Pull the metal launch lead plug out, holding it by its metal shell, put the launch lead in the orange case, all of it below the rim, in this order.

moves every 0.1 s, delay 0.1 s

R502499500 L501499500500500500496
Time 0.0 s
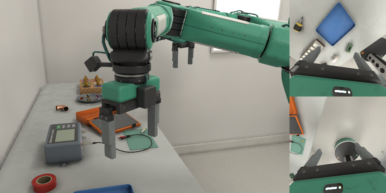C517 R541553554500600500565500576110e619510604 L493562372501600500565499576110e517502462

L499500505500498500500
L496501514500496500491
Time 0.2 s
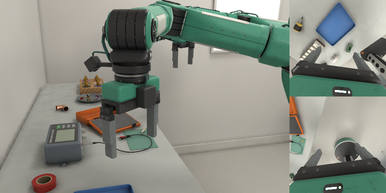C517 R541553554500600500565500576110e619510604 L493562372501600500565499576106e517502462

L490503525500493500500
L484505536500489500491
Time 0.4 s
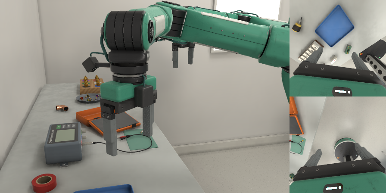C517 R541553554500600500565500576110e619510604 L491563376501600500561499579097e517503464

L481506542500487501500
R501499500 L480507545500487501490
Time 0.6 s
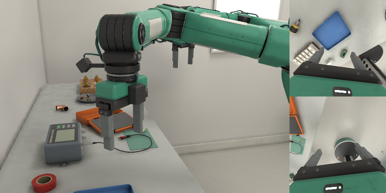C517 R541553554500600500565500576110e619510604 L487565385501600500554500584088e518505470

L481507545500487500500
L480507545500486500491
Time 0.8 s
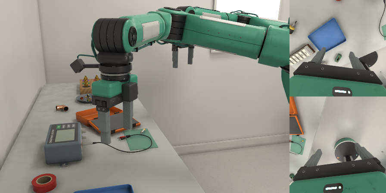C517 R541553554500600500565500576110e619510604 L482567395500600500545500589078e520507478

L480507545501486500500
L480507545501486501490
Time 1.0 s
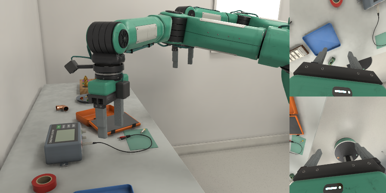C517 R541553554500600500565500576110e619510604 L477569404501600500535500594069e522509484

L480507545500486501500
L480506545500487500491
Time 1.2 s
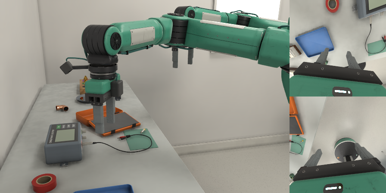C517 R541553554500600500565500576110e619510604 L474570412500600500527500596059e525511490

L480507545501487500500
L480507545501486501490
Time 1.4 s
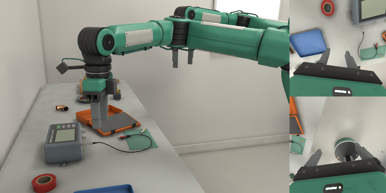C517 R541553554500600500565500576110e619510604 L468572424501600500515500599050e527513495

L481508544500486501500
L481511544500486500500
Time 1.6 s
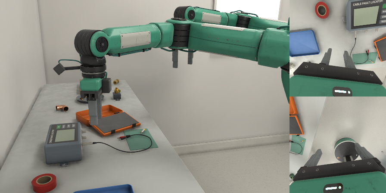C517 R541553554500600500565500576110e619510604 L463574434500600500504500600040e529515499

L484517538501487500500
L489525530501487501500
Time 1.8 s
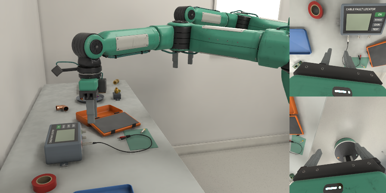C517 R541553554500600500565500576110e619510604 L458578444501600500493500600040e531517502

L494526521500489501500
L496521515500492501500
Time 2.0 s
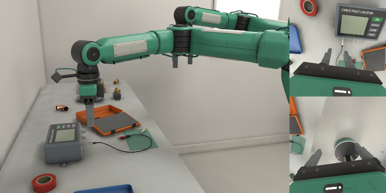C517 R541553554500600500565500576110e619510604 L456584449500600500483500599040e532521503

L499512508500496500500
L500505503
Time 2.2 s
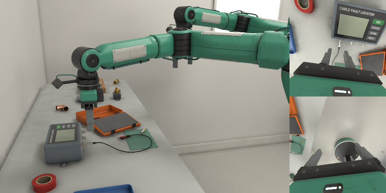C517 R541553554500600500565500576110e619510604 L455588452500600500478500598040e533524504

hold
hold
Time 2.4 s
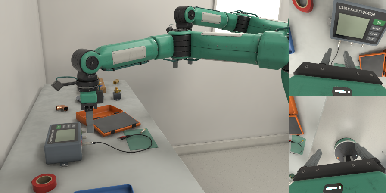C517 R541553554500600500565500576110e619510604 L455589452501600500478500598040e533525504

L502498500
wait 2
L503497500
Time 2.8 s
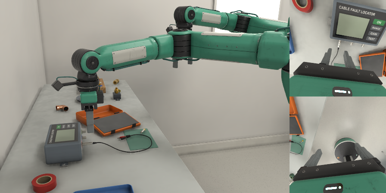C517 R541553554500600500565500576110e619510604 L455589453500600500478500598040e533525505

L503496500
hold
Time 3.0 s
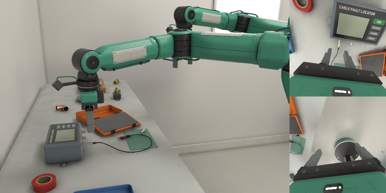C517 R541553554500600500565500576110e619510604 L455589452500600500478500598040e533525505

hold
L500508501500499501496
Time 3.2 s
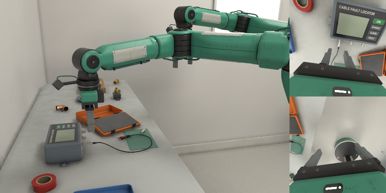C517 R541553554500600500565500576110e619510604 L456588452500600500478500598040e533524505

L499518502500499501492
L498524502
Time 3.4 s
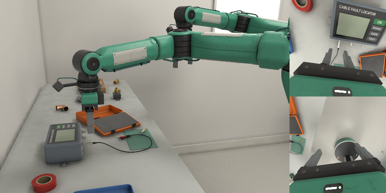C517 R541553554500600500565500576110e619510604 L455591453500600500477500597032e533525505

L498526502
L499524502
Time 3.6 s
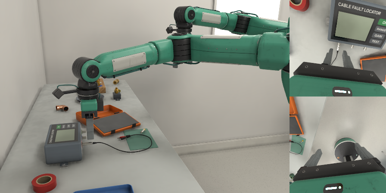C517 R541553554500600500565500576110e619510604 L454597453500600500477500597032e533528504

L501519500501500500490
L501510500
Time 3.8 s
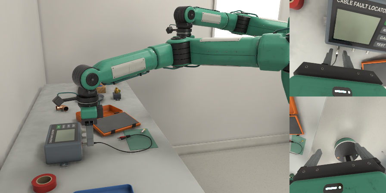C517 R541553554500600500565500576110e619510604 L454602454500600500477500597023e532531504

L501504500
hold
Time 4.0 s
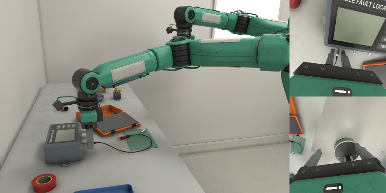C517 R541553554500600500565500576110e619510604 L454605453500600501477499597022e532533503

L502499500
L502499500500500501478
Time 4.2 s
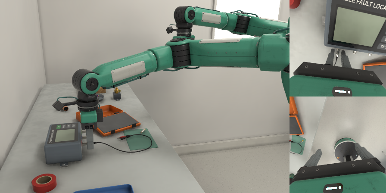C517 R541553554500600500565500576110e619510604 L454605453500600501477499597022e532533503

hold
hold
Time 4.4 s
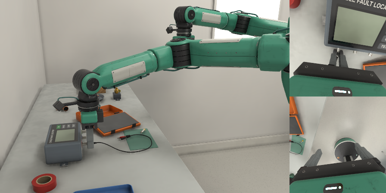C517 R541553554500600500565500576110e619510604 L454605453499600501477499597008e532533503

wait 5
L501499501
hold
hold
L501499501500500500500e498492498
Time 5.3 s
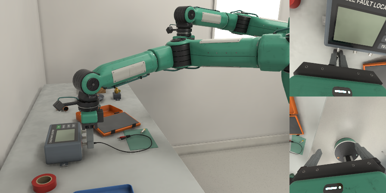C517 R541553554500600500565500576110e619510604 L454605453499600500477499597008e532533503

L501499500e495478495
Re499500499 L501499500500500500500e493471492
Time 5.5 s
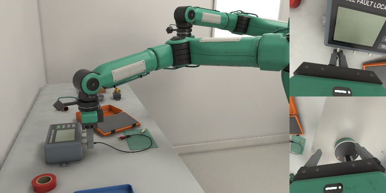C517 R541553554500600500565500576110e619510604 L454605453499600500477500597008e532532503

Le493468490
L501498500e494470489
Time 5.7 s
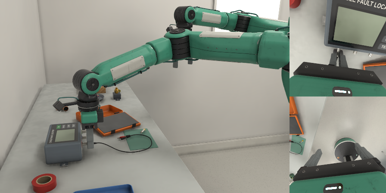C517 R541554554500600500565500576110e619509604 L454605453500600500477500597008e531525502

Le494471487
L505498501
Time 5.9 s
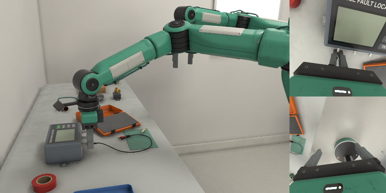C517 R541553554500600500565500576110e619510604 L454605454500600500477500597008e530518500

L510498502
L517497504
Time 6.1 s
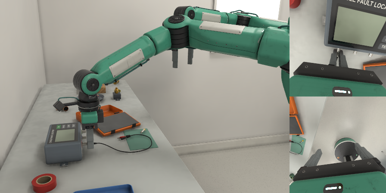C517 R541554554500600500565500576110e619510604 L454605454499600500477500597008e529513498

L523495505
L524484506500501500500
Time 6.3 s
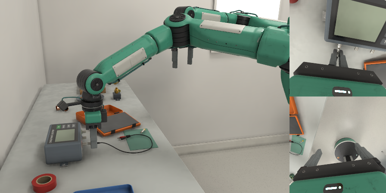C517 R541554554500600500565500576110e619510604 L457605454499600500477500597008e531512500

L522472507500503500500e514478512
L516461510500509499500e516471510
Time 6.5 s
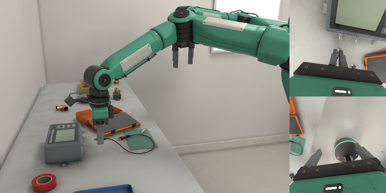C517 R541553554500600500565500576110e619509604 L463601456499600500478499598008e534509504

L510453513500515499500
L508450515500517500500
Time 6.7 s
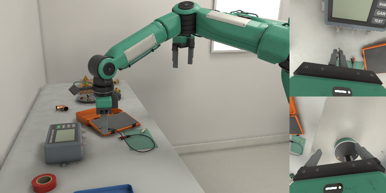C517 R541553554500600500565500576110e619510604 L466592459499600501487499599008e538502506

L508450515499517500500
L507449515499517500500
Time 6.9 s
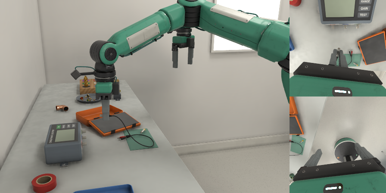C517 R541553554500600500565500576110e619510604 L467581462499600501500499600008e542495508

L507450514500517500500e516474502
L507451514500517499500e516474500
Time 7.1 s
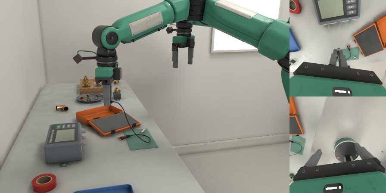C517 R541553554500600500565500576110e619510604 L468570465499600500513500599008e546490510

L507449515500517500500e517476501
L508450515500517500500e517478500
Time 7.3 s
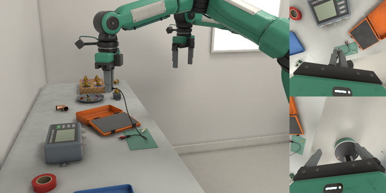C517 R541553554500600500565500576110e619509604 L469559469499600500527500596008e550483510

L508450516500517500500e516479499
L508451515499517500500e515481498
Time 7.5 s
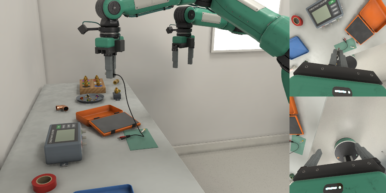C517 R541553554500600500565500576110e619509604 L471548472499600501539500592008e555478510

L507451515499517500500e514481496
L507451514500516500500
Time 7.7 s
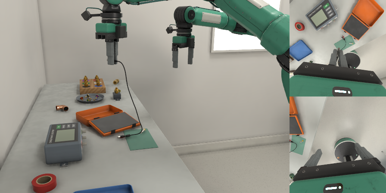C517 R541553554500600500565500576110e619509604 L472540475499600500548500588008e559473510

L507453513500515500500
L507463511500512500500
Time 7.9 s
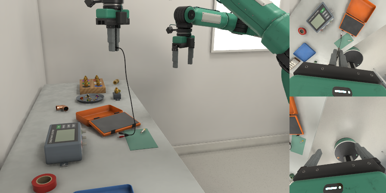C517 R541553554500600500565500576110e619510604 L473527479499600500561500579008e562468509

L505475508500509500500
L503487504500505500500
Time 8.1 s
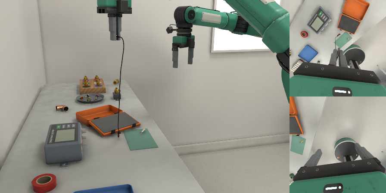C517 R541553554500600500565500576110e619510604 L474520481499600500567501574008e565466508

hold
L501499500
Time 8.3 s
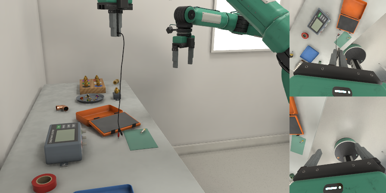C517 R541553554500600500565500576110e619510604 L474518482499600500570501572008e565465508

hold
hold
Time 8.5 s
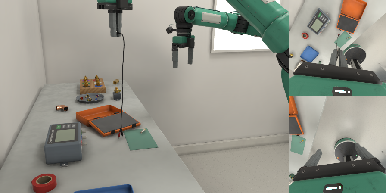C517 R541553554500600500565500576110e619510604 L474518482499600500570500572008e565465508

hold
hold
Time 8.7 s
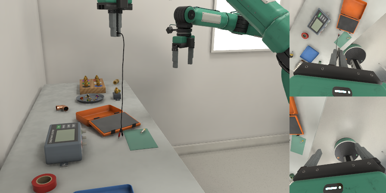C517 R541553554500600500565500576110e619510604 L474518482499600500570500572008e565465508

hold
hold
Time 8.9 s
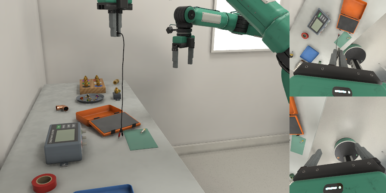C517 R541553554500600500565500576110e619510604 L474518482499600500570500572008e565465508

L497499509
L494497518500501500500e493504499
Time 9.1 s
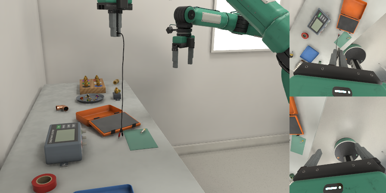C517 R541553554500600500565500576110e619510604 L474518482499600500569500572008e565465508

L497486517500508500500
L501473512500514500500
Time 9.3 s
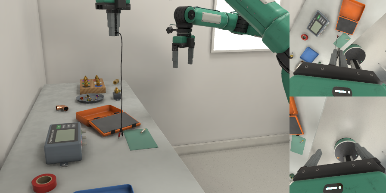C517 R541553554500600500565500576110e619510604 L472517486500600500571500570008e564465508

L504468511500517500500
L504469513500518500500
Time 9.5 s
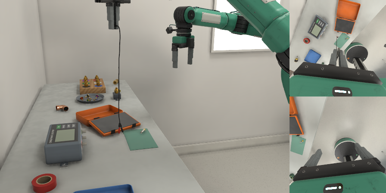C517 R541553554500600500565500576110e619510604 L472511489500600500579500561008e565463506

L502472517500518500500
L500475522500518500500
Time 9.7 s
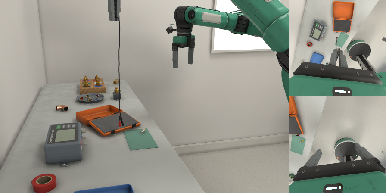C517 R541553554500600500565500576110e619510604 L473504492499600500587500549008e566461505

L499479526500517500500e493498492
L498481530500517500500e491500493
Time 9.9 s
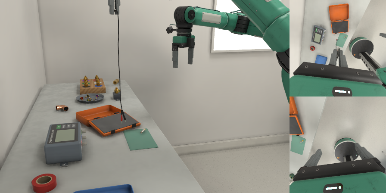C517 R541553554500600500565500576110e619510604 L472499497500600500593500537008e565461504

L498484533501518501500
L497489536501518502500
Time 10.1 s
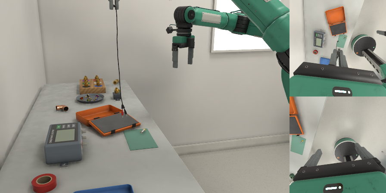C517 R541553554500600500565500576110e619510604 L471495504500600500597500524008e564460502

L496493539501517502500
L496497540501517502500
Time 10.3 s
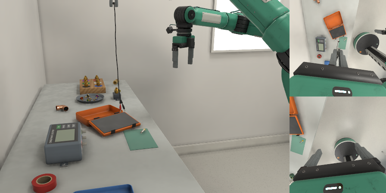C517 R541553554500600500565500576110e619509604 L470493512498600501599502511008e562461502

L496502538501517502500
L497506537501518502500
